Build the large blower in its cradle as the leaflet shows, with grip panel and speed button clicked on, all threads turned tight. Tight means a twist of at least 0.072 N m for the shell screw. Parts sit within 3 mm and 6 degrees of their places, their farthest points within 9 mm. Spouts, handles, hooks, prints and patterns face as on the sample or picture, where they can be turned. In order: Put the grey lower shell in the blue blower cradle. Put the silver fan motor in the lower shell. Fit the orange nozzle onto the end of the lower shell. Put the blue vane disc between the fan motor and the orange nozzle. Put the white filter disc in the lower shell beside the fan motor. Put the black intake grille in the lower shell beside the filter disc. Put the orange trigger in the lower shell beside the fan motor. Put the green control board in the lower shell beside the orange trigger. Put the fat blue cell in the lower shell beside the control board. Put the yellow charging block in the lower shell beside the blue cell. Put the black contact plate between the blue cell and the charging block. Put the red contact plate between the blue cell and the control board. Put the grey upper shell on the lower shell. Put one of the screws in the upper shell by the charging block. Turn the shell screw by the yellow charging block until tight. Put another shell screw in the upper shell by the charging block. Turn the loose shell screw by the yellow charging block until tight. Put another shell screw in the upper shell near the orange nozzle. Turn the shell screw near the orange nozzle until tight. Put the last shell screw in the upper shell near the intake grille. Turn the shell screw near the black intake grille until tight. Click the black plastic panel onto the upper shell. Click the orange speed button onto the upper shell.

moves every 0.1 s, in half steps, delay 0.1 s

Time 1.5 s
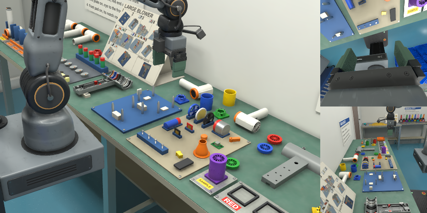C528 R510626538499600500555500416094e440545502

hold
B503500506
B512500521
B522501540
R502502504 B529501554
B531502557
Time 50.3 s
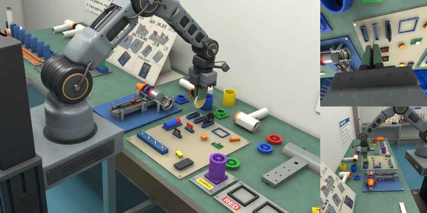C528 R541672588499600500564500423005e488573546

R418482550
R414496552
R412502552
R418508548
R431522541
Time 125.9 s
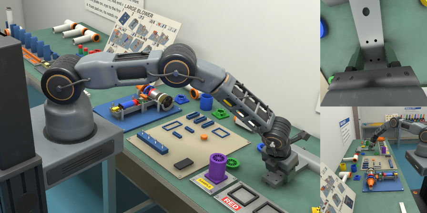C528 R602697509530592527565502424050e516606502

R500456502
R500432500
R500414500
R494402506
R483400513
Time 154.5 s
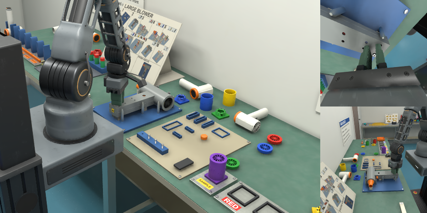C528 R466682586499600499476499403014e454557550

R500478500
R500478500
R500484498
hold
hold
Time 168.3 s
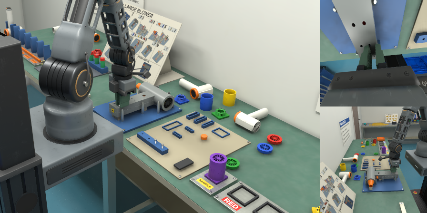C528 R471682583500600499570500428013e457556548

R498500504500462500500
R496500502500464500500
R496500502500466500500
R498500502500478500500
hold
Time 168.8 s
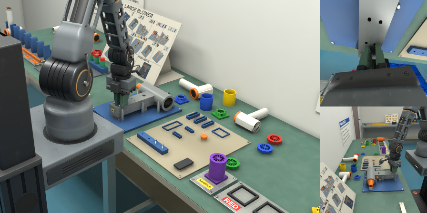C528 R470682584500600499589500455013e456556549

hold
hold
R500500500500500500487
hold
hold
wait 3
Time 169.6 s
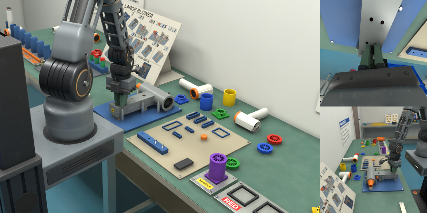C528 R470682584500600499590500456008e456556549

R500500498500514500500
R504500496500538500500
R504500494500556500500
R504500494500560500500
R505500492500560500500
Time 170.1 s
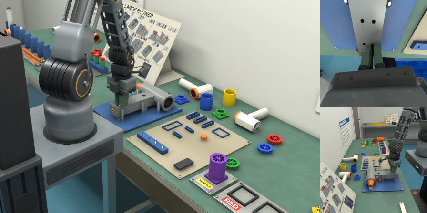C528 R470682584500600500577500436007e456556549

R503500492500560500500
R503500492500560500500
R502500494500560500500
R502500494500562500500
R502500494500560500500
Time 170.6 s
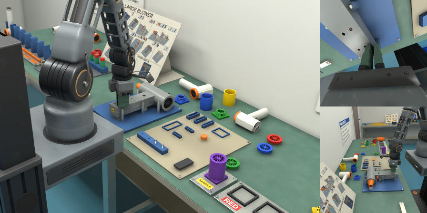C528 R471682582500600500531500405007e457556548

R500500494500560500500
R500500494500560502500
R498500494500546502500
R500500496500522500500
hold
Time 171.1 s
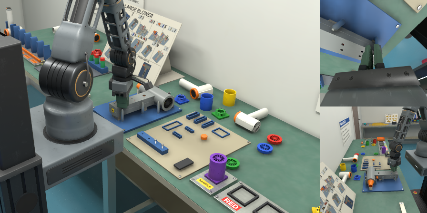C528 R471682581499600500478499402007e457556547

hold
R500500498500500500510
R500500498500500500507
hold
hold
R500500500
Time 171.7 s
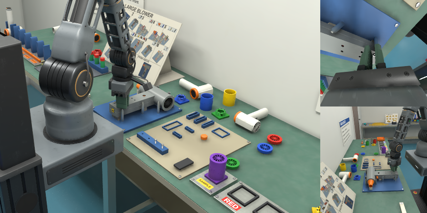C528 R471682580499600499476499403014e457556547

hold
R500498502
R500490500
R500480500
R500476500
R500480500
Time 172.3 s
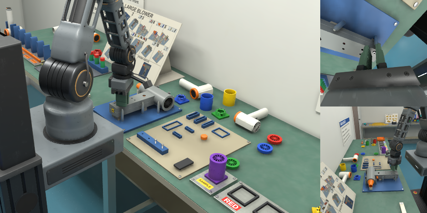C528 R471679580499600500476500403014e456554545

R500488500
hold
hold
hold
R506498494500496500506
R513494485500490500500
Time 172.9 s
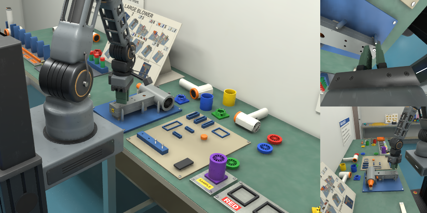C528 R471677580499600500476499403014e455553543

R526494468500480500500
R540496453500468500500
R553498438500456500500
R564500427500448498500
R568500421500446498500
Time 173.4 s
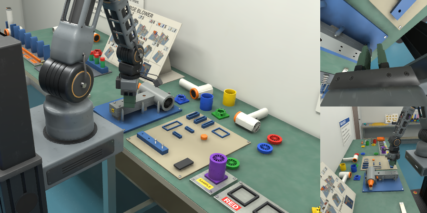C528 R480676570499600500500500400020e458551537

R570500419498444498500
R570502419498444498500
R568506421500446500500
R557526432500454500500
R542546449498464498500
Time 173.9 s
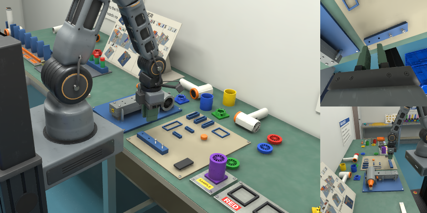C528 R499677549499600501550501413020e467551528

R524548472498480498500
R511540489498492498500
R504524498
R500508500500500500500
hold
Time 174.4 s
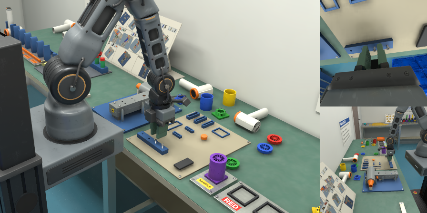C528 R505687542500600500564500423020e479557529

hold
R500508500
R500518500
R502520500
R502518500
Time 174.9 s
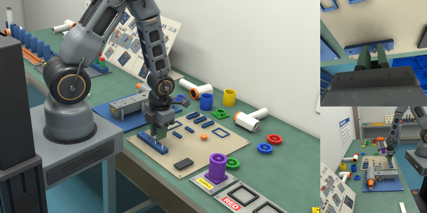C528 R505689542499600500564500423020e480558530

hold
hold
hold
R500500500
R500500500500500500495
hold
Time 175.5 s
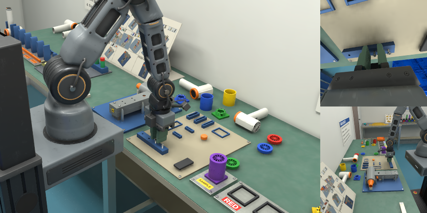C528 R505691542499600500564500423020e482560531

hold
R500500500500500500495
R500500500500500500496
R500500500500500500497
R500500500500500500497
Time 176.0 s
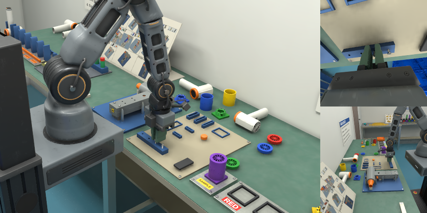C528 R505691542499600500564500423009e482560531

hold
R500496500
R500480500500500500497
R500460500
R500440502
R499426508
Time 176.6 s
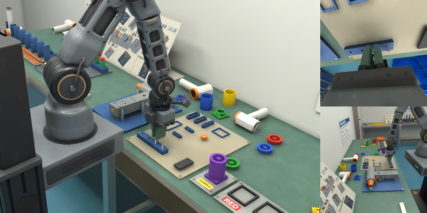C528 R505687542500600500564500423008e479557529

R500424532
R500436560
R502462586
R501486598
R500500604
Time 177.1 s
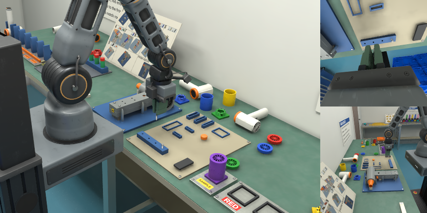C528 R505670554500600500564500423008e465550527

R502502604
R502502604
R502502606
R500502604
R500502604
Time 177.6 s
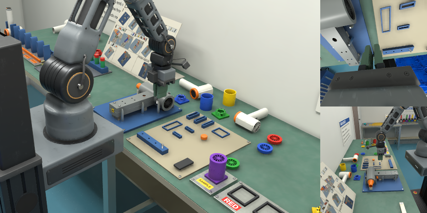C528 R505669582500600499564500423008e468556541

R500502604
R502502604
R502502602
R500502602
R501506594
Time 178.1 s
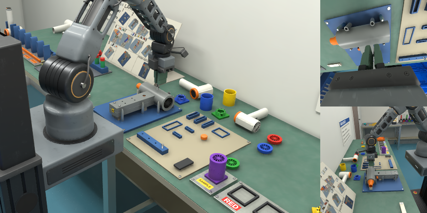C528 R505670611500600499564500423008e470566556

R502512580
R502520554
R500524530
R499516512
hold
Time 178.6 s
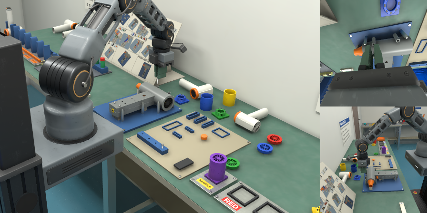C528 R505674629500600499564500423008e471578566

hold
hold
hold
R502506498
R502510498
R502512500
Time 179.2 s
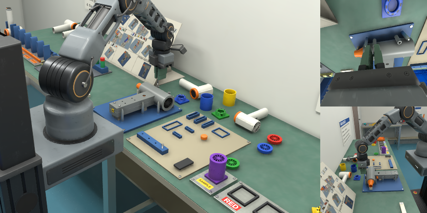C528 R505675629500600500564500423008e471578567

R502510500
R500506500
hold
hold
hold
R500510500
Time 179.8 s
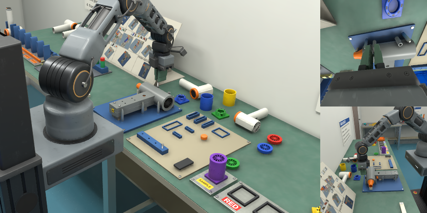C528 R505677629500600500564500423008e472579567

R500520500
R500522500
R500518500
R500516500
R502510500
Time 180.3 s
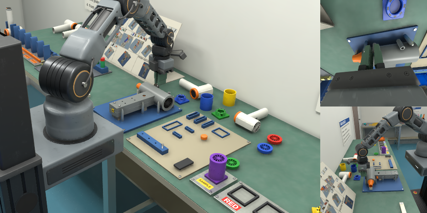C528 R505681629500600500564500423008e472582569

R502504500
hold
R500502500
hold
hold
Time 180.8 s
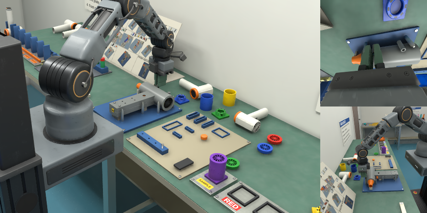C528 R505682629500600500564500423008e473582569

hold
R500502500500500498540
R500502500500500498540
R500502500500500500540
R500502500500500500540
R500502500500500500540
